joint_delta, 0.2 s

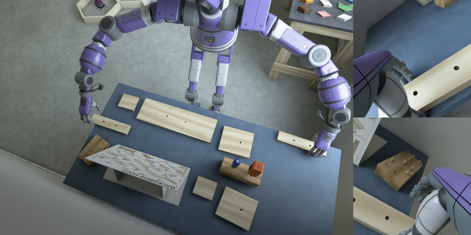R joints 76 73 -62 66 91 -38 -4, 539 -540 86, 1 7 -100, 99 -13 0, 68, tips 15 5 124, 21 88 126, 4 89 125, -12 89 122. L joints 74 72 -79 42 148 -43 -72, 451 609 16, 0 -5 -100, -98 17 -1, 54, tips 14 -11 125, 21 -80 126, 4 -80 125, -13 -80 122. Torso joints 420. Base. Camera 927 108 1194, -38 -17 -91, -24 97 -8

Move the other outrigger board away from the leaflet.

R500500500500500500500501t500500500i500501500m500500500r500500500 L500500500500500500500513t500507500i500492500m500492500r500491500 B500500500
